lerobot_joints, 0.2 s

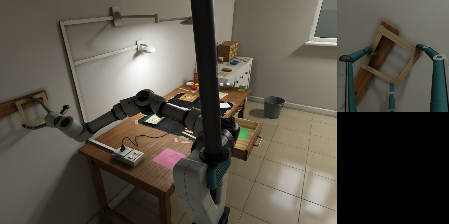R joints 108 6 -124 63 6 -54 -61, 974 49 1122, 100 -1 1, 1 -1 -100, 155, tips 0 -79 201, 76 40 200, -77 41 200. Torso joints 254. Base. Camera -169 504 1612, 51 -73 -45, -83 -55 -4
{"j1.pos": 107.5, "j2.pos": 5.6, "j3.pos": -123.5, "j4.pos": 63.1, "j5.pos": 6.5, "j6.pos": -53.7, "j7.pos": -61.1, "grip.pos": 89, "thumb_x.pos": 0.0, "thumb_y.pos": -78.7, "thumb_z.pos": 201.3, "index_x.pos": 76.4, "index_y.pos": 39.8, "index_z.pos": 199.6, "middle_x.pos": -77.3, "middle_y.pos": 40.6, "middle_z.pos": 199.7, "t1.pos": 253.7, "forward.pos": 0.0, "left.pos": 0.0, "turn_left.pos": 0.0}

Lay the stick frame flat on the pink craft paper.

{"j1.pos": 107.9, "j2.pos": 5.6, "j3.pos": -123.4, "j4.pos": 63.3, "j5.pos": 6.9, "j6.pos": -53.7, "j7.pos": -61.4, "grip.pos": 80, "thumb_x.pos": 0.0, "thumb_y.pos": -78.7, "thumb_z.pos": 201.1, "index_x.pos": 64.6, "index_y.pos": 37.3, "index_z.pos": 202.2, "middle_x.pos": -65.7, "middle_y.pos": 37.7, "middle_z.pos": 202.4, "t1.pos": 253.7, "forward.pos": 0.0, "left.pos": 0.0, "turn_left.pos": 0.0}
